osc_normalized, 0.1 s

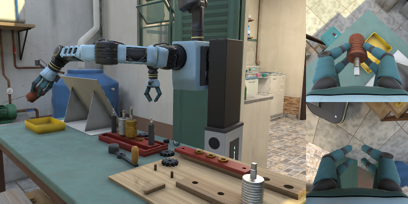R 448 -130 104, 0 0 -100, 91 42 0, 20, tips 19 -18 131, 19 18 131, -19 18 131, -19 -18 131. L 593 564 206, 50 33 -80, 56 -83 0, 27, tips 19 21 130, 19 -22 130, -19 -22 130, -19 22 130. Base. Camera -683 1263 363, 62 -77 -15, -78 -63 0

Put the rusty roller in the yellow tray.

[0.000, 0.000, 0.000, 0.000, 0.000, 0.000, 0.65, 0.000, 0.000, 0.000, 0.000, 0.000, 0.000, 0.000, 0.000, 0.000, 0.000, 0.000, 0.000, 0.039, -0.009, -0.073, 0.041, -0.079, -0.121, 0.79, 0.000, 0.000, 0.000, 0.000, 0.000, 0.000, 0.000, 0.000, 0.000, 0.000, 0.000, 0.000, 0.000, 0.000, 0.000]
